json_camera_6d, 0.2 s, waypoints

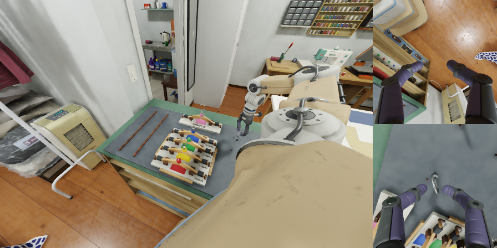R 332 46 762, 0 73 68, 12 68 -73, 27, tips 0 -22 146, 0 21 147. L -436 329 265, 0 73 68, -91 29 -31, 41, tips 0 29 146, 0 -29 146. Base. Head -48 43. Camera 650, 0 -73 -68
{"right": {"position": [0.332, 0.046, 0.762], "rotation": [0.993, -0.080, 0.086, 0.118, 0.677, -0.727], "gripper": 0.027, "thumb": [0.000, -0.022, 0.146], "index": [0.000, 0.021, 0.147]}, "left": {"position": [-0.436, 0.329, 0.265], "rotation": [0.422, 0.615, -0.666, -0.906, 0.287, -0.310], "gripper": 0.041, "thumb": [0.000, 0.029, 0.146], "index": [0.000, -0.029, 0.146]}, "base": [0.000, 0.000, 0.000], "head": [-0.842, 0.749]}

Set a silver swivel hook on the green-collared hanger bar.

{"right": {"position": [0.331, 0.076, 0.789], "rotation": [0.993, -0.080, 0.086, 0.117, 0.679, -0.725], "gripper": 0.027, "thumb": [0.000, -0.021, 0.146], "index": [0.000, 0.022, 0.147]}, "left": {"position": [-0.436, 0.329, 0.266], "rotation": [0.422, 0.615, -0.666, -0.906, 0.287, -0.310], "gripper": 0.041, "thumb": [0.000, 0.029, 0.146], "index": [0.000, -0.029, 0.146]}, "base": [0.000, 0.000, 0.000], "head": [-0.841, 0.749]}
